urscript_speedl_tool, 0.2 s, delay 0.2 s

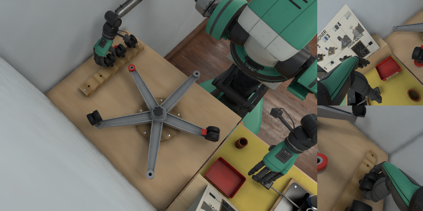R -275 976 650, 1 100 1, -68 2 -73, 47, tips 15 14 124, 21 75 126, 4 76 125, -13 73 122, -28 90 109. L 344 819 120, 0 100 0, 69 0 73, 96, tips 15 12 123, 21 -106 124, 4 -106 125, -13 -107 122, -28 -104 102. Base. Camera 1038, -2 92 38, 100 2 0

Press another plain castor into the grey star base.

speedl(in_tool([0.000, 0.000, -0.060, 0.00, 0.00, 0.00]), a=5) # right
rq_move(184) # right
set_thumb([0.008, 0.061, -0.047]) # right
set_index([-0.005, -0.041, -0.016]) # right
set_middle([0.000, -0.022, -0.006]) # right
set_ring([0.005, -0.007, -0.002]) # right
set_little([0.000, 0.000, 0.000]) # right
speedl(in_tool([0.000, 0.000, 0.000, 0.00, 0.00, 0.00]), a=5) # left
rq_move(0) # left
set_thumb([0.000, 0.000, 0.000]) # left
set_index([0.000, 0.000, 0.000]) # left
set_middle([0.000, 0.000, 0.000]) # left
set_ring([0.000, 0.000, 0.000]) # left
set_little([0.000, 0.000, 0.000]) # left
set_base([0.000, 0.000, 0.00])
